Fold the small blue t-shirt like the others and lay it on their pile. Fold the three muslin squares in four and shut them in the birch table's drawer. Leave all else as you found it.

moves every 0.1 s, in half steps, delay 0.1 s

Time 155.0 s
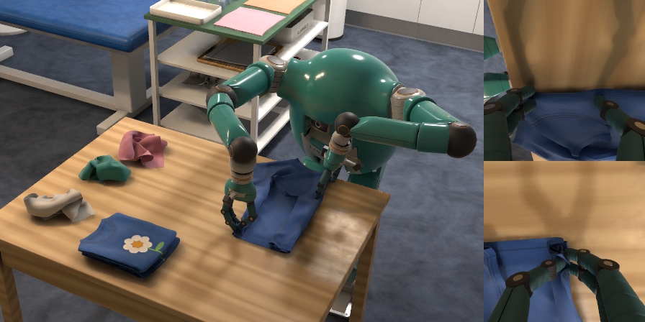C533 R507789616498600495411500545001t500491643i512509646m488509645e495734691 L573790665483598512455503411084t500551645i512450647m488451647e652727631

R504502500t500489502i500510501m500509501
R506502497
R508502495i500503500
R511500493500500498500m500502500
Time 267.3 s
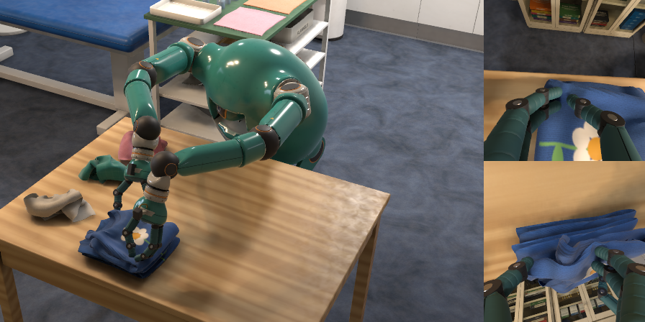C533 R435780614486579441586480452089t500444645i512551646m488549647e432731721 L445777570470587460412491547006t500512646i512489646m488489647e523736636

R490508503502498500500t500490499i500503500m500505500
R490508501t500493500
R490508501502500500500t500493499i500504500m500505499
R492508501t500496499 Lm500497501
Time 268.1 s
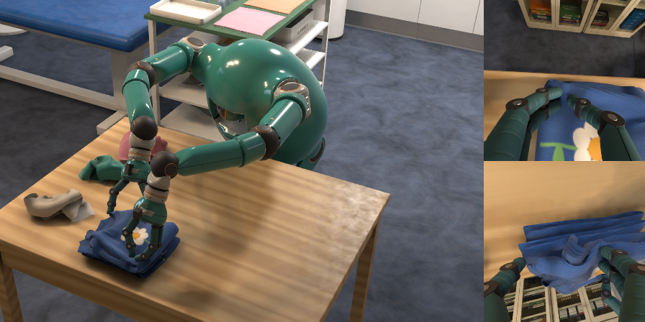C533 R433780615485580442587483454105t500436645i512558646m488558646e431731722 L445777570470587460412492547006t500512646i512489646m488489647e523736636

Rt500502501
Rt500502501
Rt500503500
Rt500503500i500499500
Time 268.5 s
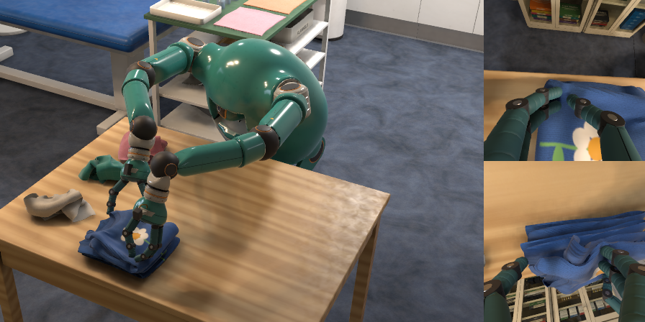C533 R432780615485580442587483454103t500438645i512559646m488558646e431731722 L445778570470587460412492547006t500512646i512489646m488488647e523736636

hold
Rt500503501
Lm500499500
Rt500503501
Ri500498501
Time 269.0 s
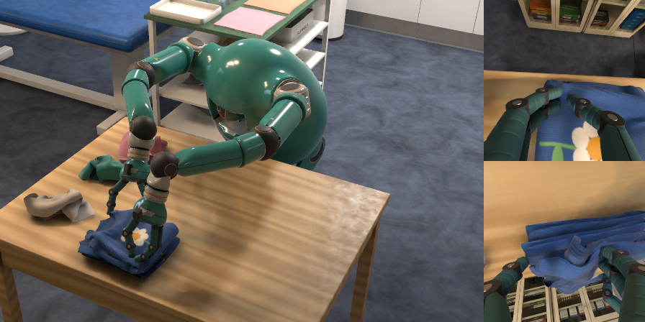C533 R432780615485580442587483454102t500440645i512559646m488558646e431731722 L445778570470587460412492547007t500512646i512489646m488488647e523736636

R502500500t500503501
R502494500
R504486502m500498500
R504476506498500496500t500505500i500496500m500495500 L500500500m500500501
R503472508497500494500t500506500i500495500m500494501
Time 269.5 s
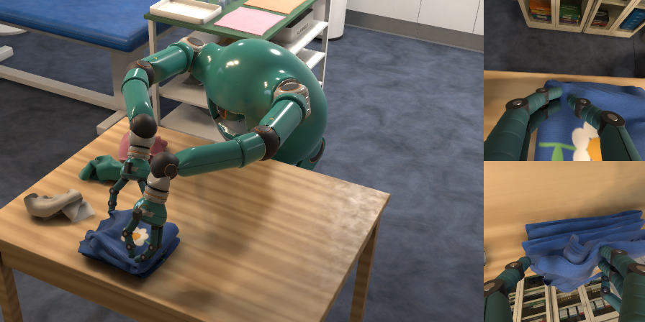C533 R433778615486580442587481454096t500443646i512557647m488556646e430729723 L445778570470587460412491547006t500512646i512489646m488488647e523736636

R503474510t500499499i500500499m500501500
R507482509502498498500i500501500m500499500
R505490510t500502500i500497500m500495500 Lm500499500
R507496511502498502500t500503500i500497500m500497500 Lm500499500
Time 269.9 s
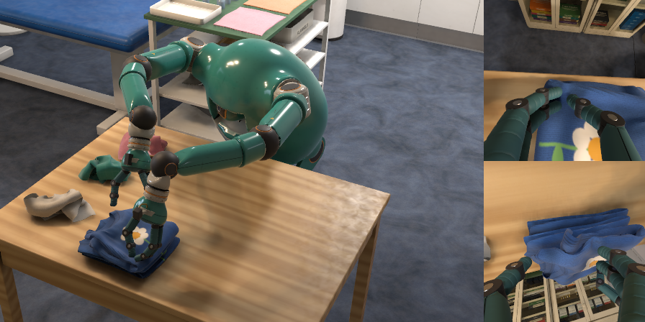C533 R434773617488581442587480455093t500444646i512555647m488553647e428726724 L445777570470587460412492547006t500512646i512489646m488489647e523736636

R509498511502498504500t500510500i500492500m500494500
R511498511503498506500t500501500i500499500m500499500
R513498513503498506500t500503500i500497500m500496500
R513498513503498506500t500511500i500490500m500489500e501482506
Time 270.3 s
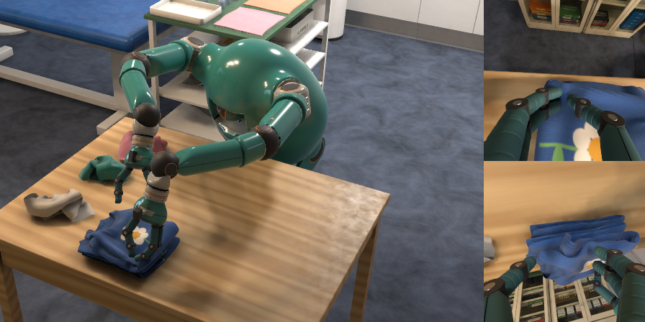C533 R436773620486581443588484456084t500449646i512550647m488549647e427724726 L445777570470587460412492547006t500512646i512489646m488489646e523736636

R513500513503496506500t500503500i500496500m500497500e500484504
R513500511503496506500t500501500i500496500m500498500e502486502
R511500511503498506500t500499500
R509500509502498504500i500496500m500497500
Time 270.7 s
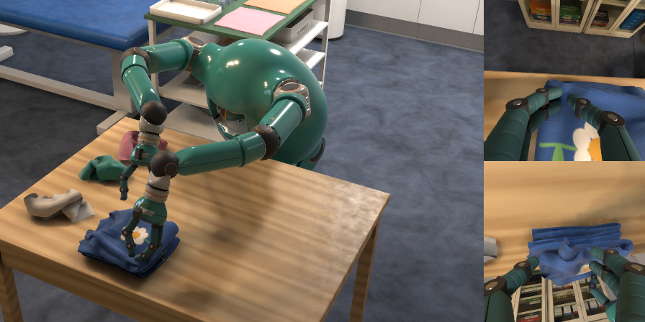C533 R439773623484581444590488457073t500454646i512544647m488544647e427721727 L445777570470587460412492547006t500512646i512489646m488489646e523736636

R509500507502498504500t500503500
R506500505t500504500i500495500m500495500 Lm500498501
R506502505t500504500i500496500m500496500
R504502504t500504500i500495500m500495500
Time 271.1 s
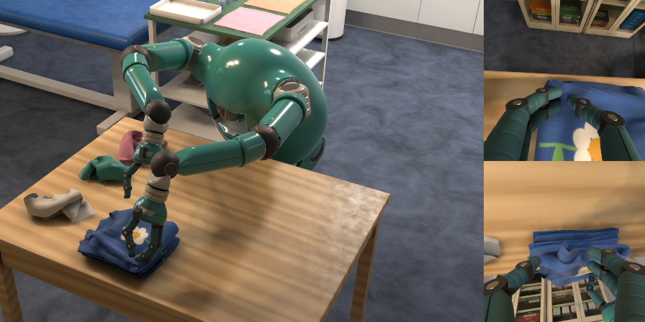C533 R441773624483581444590490458065t500457646i512539647m488540647e427720727 L445777570470587460412492547006t500512646i512489646m488489646e523736636

R504502504t500505500i500496500m500496500
R504504504t500505500i500495500m500495500 Lm500498502
R504504504t500505500i500495500m500495500
R502504504500500502500t500505500i500495500m500495500
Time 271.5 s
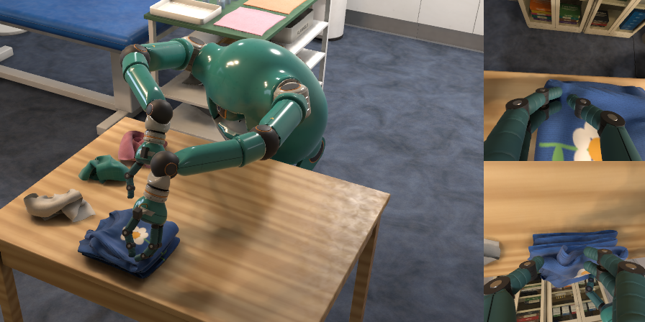C533 R442773625483581444590490458054t500463646i512534647m488534647e427719727 L445777570470587460412492547006t500512646i512489646m488489647e523736636

R502504502t500505500i500495500m500495500
R502504500t500506500i500495500m500495500 Lm500498501
R502504500502502500500t500507499i500495499m500495499
R500504500t500515496i500488497m500488497
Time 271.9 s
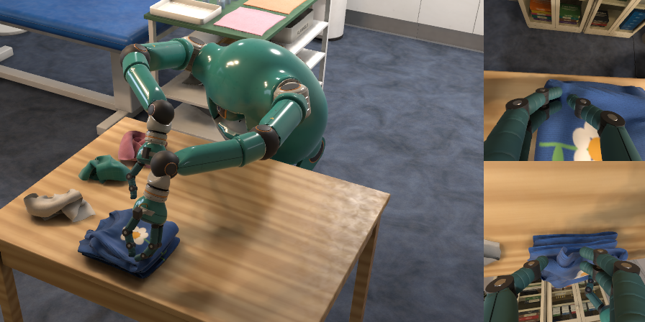C533 R442774626482581445590491457041t500470646i512528647m488529647e427719727 L445777570470587460412492547006t500512646i512489646m488489647e523736636

Rt500501500i500499500m500499500
Ri500503501
Rm500505501
hold
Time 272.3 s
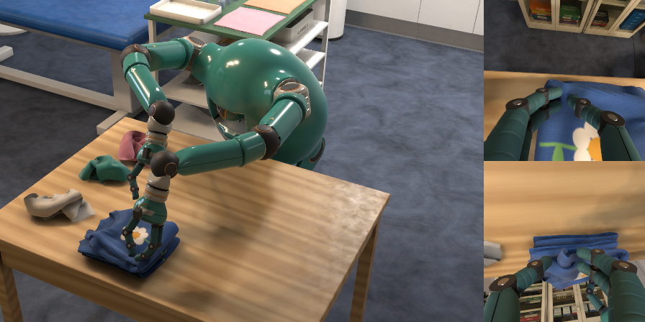C533 R442774626482582445590491457039t500472646i512527647m488527646e428719727 L445777570470587460412492547006t500512646i512489646m488489647e523736636

Lm500497500
hold
Ri500499500
R500502500501490508500
R500502502504480518500t500501500m500499500
R500500502506474524500
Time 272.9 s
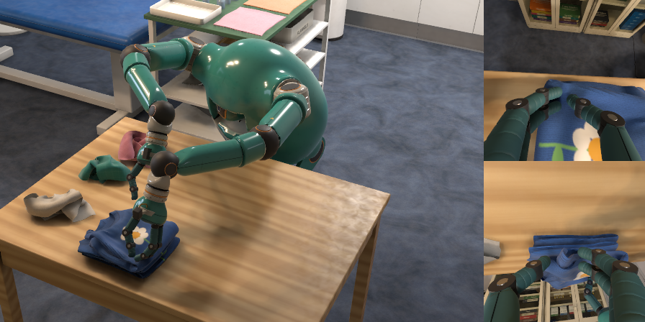C533 R442774626481581445592495462039t500471646i512527647m488528646e427719727 L445777570470587460412492547006t500512646i512489646m488489646e523736636

R500500502506472524500 Lm500498502
R498502502504472524500m500499500
R498502502504474524500t500501500i500499500m500499500
R500502502504474524500
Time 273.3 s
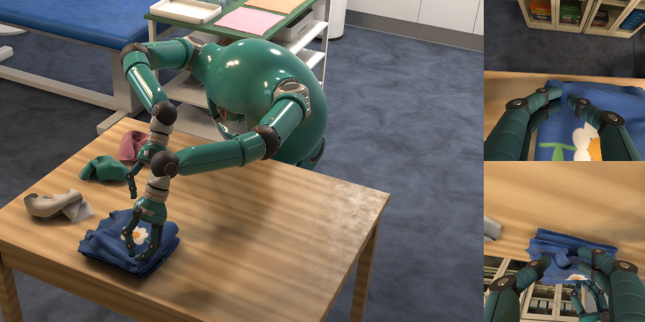C533 R442774627478579443597516484037t500472646i512527647m488527646e427718728 L445777570470587460412492547006t500512646i512489646m488489647e523736636

R500502502506472524500i500499500m500499500
R498502502506472526500i500499500
R498500500504474526500t500501500i500499500m500499500
R500502500504474524500
